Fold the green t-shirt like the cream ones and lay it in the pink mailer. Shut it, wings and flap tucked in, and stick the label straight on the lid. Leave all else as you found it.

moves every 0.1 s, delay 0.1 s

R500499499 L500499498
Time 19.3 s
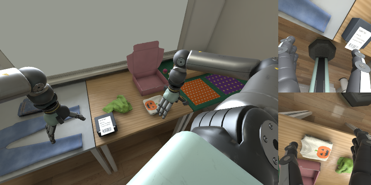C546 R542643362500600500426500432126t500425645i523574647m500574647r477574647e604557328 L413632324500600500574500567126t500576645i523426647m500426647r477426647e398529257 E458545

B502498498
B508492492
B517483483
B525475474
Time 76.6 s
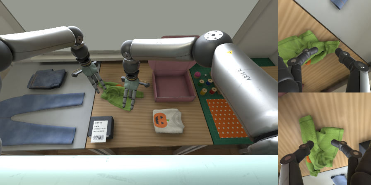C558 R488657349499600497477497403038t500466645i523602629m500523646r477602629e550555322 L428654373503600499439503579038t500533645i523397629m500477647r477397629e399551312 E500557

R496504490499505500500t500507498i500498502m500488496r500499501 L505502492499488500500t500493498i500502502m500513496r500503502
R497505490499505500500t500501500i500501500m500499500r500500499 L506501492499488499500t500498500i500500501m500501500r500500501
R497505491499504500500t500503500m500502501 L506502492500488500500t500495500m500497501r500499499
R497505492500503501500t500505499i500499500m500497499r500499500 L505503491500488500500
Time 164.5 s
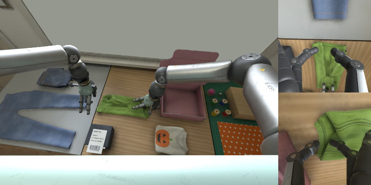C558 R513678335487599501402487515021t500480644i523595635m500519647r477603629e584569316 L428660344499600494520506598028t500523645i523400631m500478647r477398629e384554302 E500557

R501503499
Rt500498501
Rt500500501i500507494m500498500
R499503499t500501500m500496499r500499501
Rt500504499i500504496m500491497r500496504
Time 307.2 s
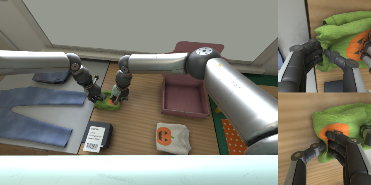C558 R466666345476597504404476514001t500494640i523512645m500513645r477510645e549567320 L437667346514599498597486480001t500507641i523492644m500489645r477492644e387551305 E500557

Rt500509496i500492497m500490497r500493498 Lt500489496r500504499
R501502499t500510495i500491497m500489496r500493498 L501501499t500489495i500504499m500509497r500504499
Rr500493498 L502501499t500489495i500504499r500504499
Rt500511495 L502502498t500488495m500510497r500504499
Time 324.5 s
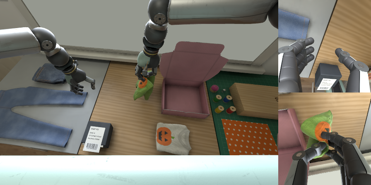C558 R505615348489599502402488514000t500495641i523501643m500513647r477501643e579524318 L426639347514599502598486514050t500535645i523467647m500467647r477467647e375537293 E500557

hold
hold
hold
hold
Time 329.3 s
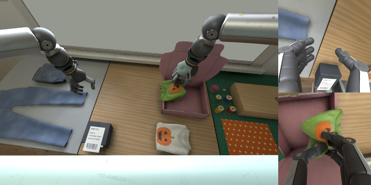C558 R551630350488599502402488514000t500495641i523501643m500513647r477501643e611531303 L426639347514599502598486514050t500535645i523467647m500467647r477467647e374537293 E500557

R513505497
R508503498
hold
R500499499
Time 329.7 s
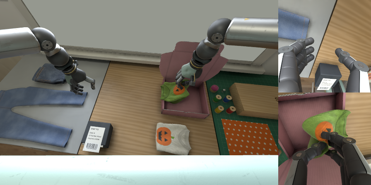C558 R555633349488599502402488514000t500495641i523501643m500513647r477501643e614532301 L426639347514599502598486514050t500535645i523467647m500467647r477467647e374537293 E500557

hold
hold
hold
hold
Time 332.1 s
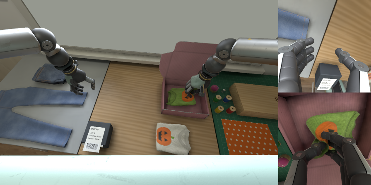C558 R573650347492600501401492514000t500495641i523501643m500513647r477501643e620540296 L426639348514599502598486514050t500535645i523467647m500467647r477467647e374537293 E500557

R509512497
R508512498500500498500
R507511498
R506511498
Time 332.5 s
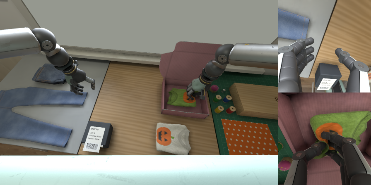C558 R577656346495600501401495514000t500495641i523501643m500513647r477501643e620542297 L426639348514599502598486514050t500535645i523467647m500467647r477467647e374537293 E500557

R505510498e501510500
R504510498e501513500
R503506498
hold
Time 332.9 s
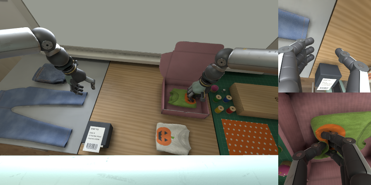C558 R579661345495600501401495514000t500495641i523501643m500513647r477501643e621546296 L426639348514599502598486514050t500535645i523467647m500467647r477467647e374537293 E500557

hold
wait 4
R499500499
hold
hold
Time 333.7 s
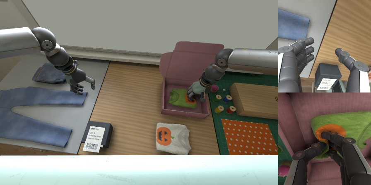C558 R579661345495600501401495514000t500495641i523501643m500513647r477501643e621547296 L426639348514599502598486514050t500535645i523467647m500467647r477467647e374537293 E500557

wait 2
Rt500511495i500499500m500486495r500499500
Rt500503499i500504501m500491497r500504501
Rt500494502i500509503m500497499r500509503
Rt500491503i500510503m500499499r500510503
Rt500490503i500509503r500509503
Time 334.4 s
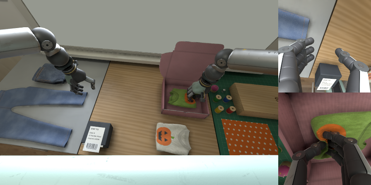C558 R579661345495600501401495514002t500493643i523507645m500513647r477507645e621547296 L426639348514599502598486514050t500535645i523467647m500467647r477467647e374537293 E500557

Rt500492502i500505501r500505501
Rt500496501m500501500
Rt500499500
Rt500498500i500503500m500503500r500503500
Rm500503500
hold
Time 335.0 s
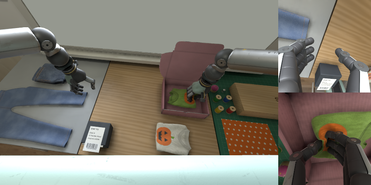C558 R579661345495600501401495514011t500485645i523513646m500513647r477513647e621547296 L426639348514599502598486514050t500535645i523467647m500467647r477467647e374537293 E500557

hold
R499500499t500497500i500503500m500503500r500503500
Rt500497500i500503500m500503500r500503500
hold
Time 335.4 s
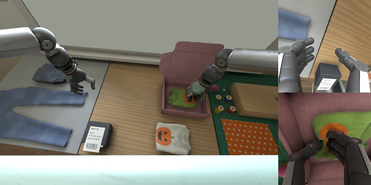C558 R578661345495600501401495514016t500482645i523516646m500516647r477516647e621547296 L426639348514599502598486514050t500535645i523467647m500467647r477467647e374537293 E500557

hold
Rt500497500i500503500m500503500r500503500
Rt500497500i500504500m500503500r500503500
Rr500503500
hold
Rt500497500i500503500m500503500r500503500
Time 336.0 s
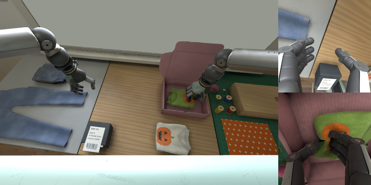C558 R578661345495600501401495514024t500478645i523520646m500520647r477520646e621547296 L426639348514599502598486514050t500535645i523467647m500467647r477467647e374537293 E500557

R500500500t500497500m500503500r500503500
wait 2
Rt500497500i500503500m500503500r500503500
Rt500497500m500503500r500503500
hold
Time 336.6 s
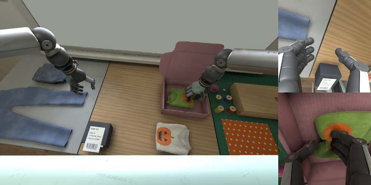C558 R578661346495600501401495514030t500475645i523523646m500523647r477523646e621547296 L426639348514599502598486514050t500535645i523467647m500467647r477467647e374537293 E500557

hold
Rt500497500i500503500m500503500r500503500
R499500499t500497500i500504500m500503500r500503500
Rr500503500
hold
Rt500497500i500503500m500503500r500503500
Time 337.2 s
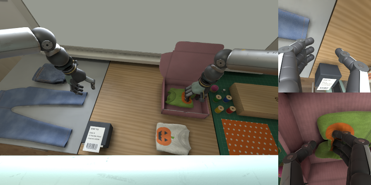C558 R578661346495600501401495514039t500471645i523528646m500528647r477527646e620547296 L426639348514599502598486514050t500535645i523467647m500467647r477467647e374537293 E500557

Rm500503500r500503500
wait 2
R501497499t500497500i500503500m500503500r500503500
R503492498
R504488498
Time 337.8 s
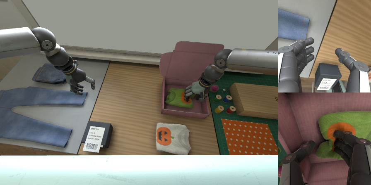C558 R578661346495600501401495514045t500468645i523531646m500531647r477531646e621547296 L426639348514599502598486514050t500535645i523467647m500467647r477467647e374537293 E500557

R504486498
R503485498
R501484499
R500482499
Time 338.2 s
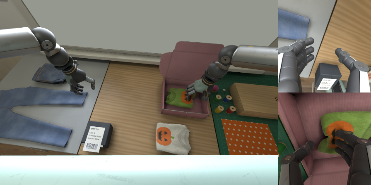C558 R580656345495600501401495514049t500466645i523533646m500533647r477533646e623544294 L426639348514599502598486514050t500535645i523467647m500467647r477467647e374537293 E500557

R499481497
R498481497
R498482496
R498482496e501490498
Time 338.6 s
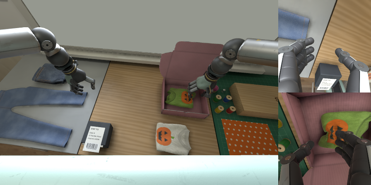C558 R580648345495600501401495514049t500466645i523533646m500533647r477533646e624541292 L426639348514599502598486514050t500535645i523467647m500467647r477467647e374537293 E500557

R497484496
R496485497
R497487496
R497490496
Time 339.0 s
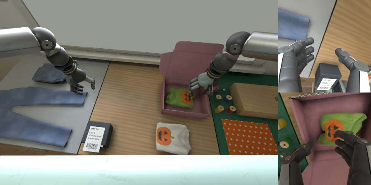C558 R579641343495600501401495514049t500466645i523533646m500533647r477533646e625537291 L426638348514599502598486514050t500535645i523467647m500467647r477467647e374537293 E500557

hold
hold
hold
R496502501t500496500i500504500m500504500r500504500
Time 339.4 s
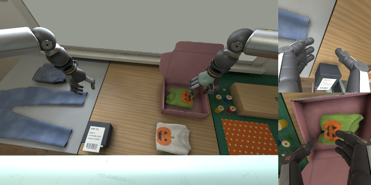C558 R578638343496600501401495514049t500466645i523533646m500533647r477533646e625537290 L426638348514599502598486514050t500535645i523467647m500467647r477467647e374537293 E500557

R491506503500500499500t500495500i500505500m500505500r500505500
R489508504t500495500r500505500
R489510504499500499500
R488511504500500498500
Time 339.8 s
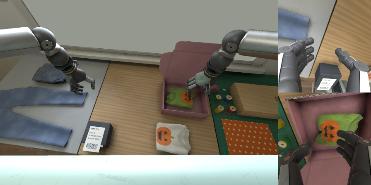C558 R575641344496600501401496514057t500462645i523537646m500537647r477537646e623537293 L426638348514599502598486514050t500535645i523467647m500467647r477467647e374537293 E500557

R488512504500500498500m500501500
R488513503500500498500
R488514502500500498500
R488516501
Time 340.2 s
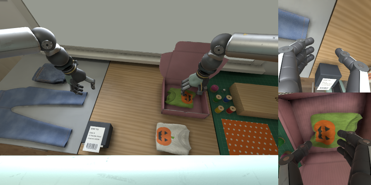C558 R570646346499600500401499514059t500461645i523537646m500538646r477538646e617540299 L426639348514599502598486514050t500535645i523467647m500467647r477467647e374537293 E500557

R489517500e488508511
R492517500e490507509
R495516500
R497516499
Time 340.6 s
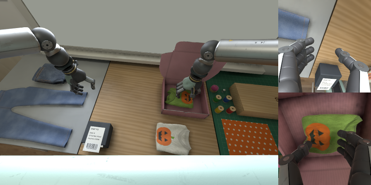C558 R565654347500600500401500514059t500460645i523537646m500538646r477538646e612543304 L426639347514599502598486514050t500535645i523467647m500467647r477467647e374537293 E500557

R499514500
R501514499
R501512499t500498500i500502500m500502500r500501500
R502507498
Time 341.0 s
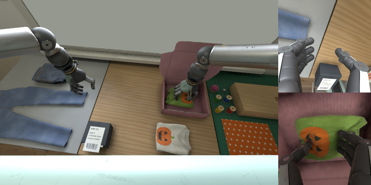C558 R564661347500600500401500514059t500460645i523537646m500538646r477538646e611547305 L426638347514599502598486514050t500535645i523467647m500467647r477467647e374537293 E500557

R503501498r500502500
R504499498t500498500i500502500m500502500r500502500
R504499499t500498500
R504500499t500496500i500503500m500503500r500503500
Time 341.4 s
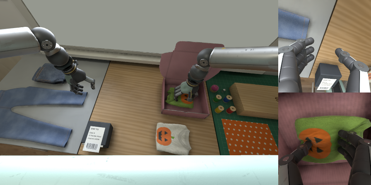C558 R566663347500600500401500514063t500459645i523539646m500540646r477539646e611548305 L426638347514599502598486514050t500535645i523467647m500467647r477467647e374537293 E500557

R504500499i500502500m500501500r500501500
R504500498t500495500i500503501m500503501r500503501
R505499498i500502501m500501501r500501501
R505499499t500494500i500503500m500503500r500503500
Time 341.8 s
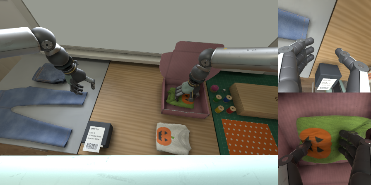C558 R567663346500600500401500514068t500456645i523542646m500542647r477542646e612548304 L426638347514599502598486514050t500535645i523467647m500467647r477467647e374537293 E500557

R504499499
R504500498t500494500i500503500m500503500r500503500
R504499498i500502500m500502500r500502500
R503493499t500499500
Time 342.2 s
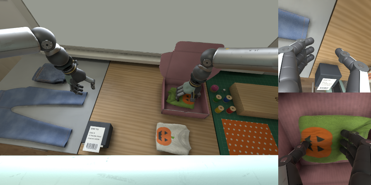C558 R569663346500600500401500514076t500451645i523545646m500545647r477545647e613548303 L426638347514599502598486514050t500535645i523467647m500467647r477467647e374537293 E500557

R501487499t500502500
R500484499
R500482499
R500480498e501487499
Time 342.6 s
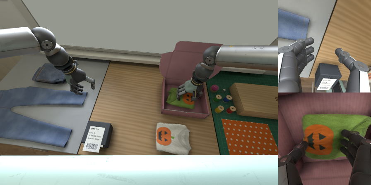C558 R570658346500600500401500514077t500451645i523546647m500546647r477546647e615546302 L426638347514599502598486514050t500535645i523467647m500467647r477467647e374537293 E500557

R501480497t500501500
R503479497
R504478496
R504478494
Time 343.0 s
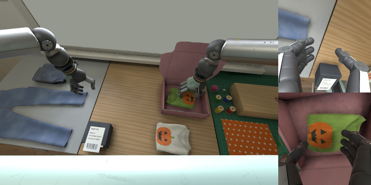C558 R570650346500600500401500514076t500452645i523546647m500546647r477546647e617541300 L426639347514599502598486514050t500535645i523467647m500467647r477467647e374537293 E500557

R504479493
R504481492
R505483493
R505485493
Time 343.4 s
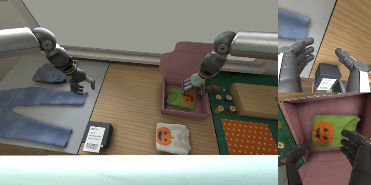C558 R572642343500600500401500514076t500452645i523546647m500546647r477546647e620537296 L426639347514599502598486514050t500535645i523467647m500467647r477467647e374537293 E500557

R504487493
R503492495
hold
hold
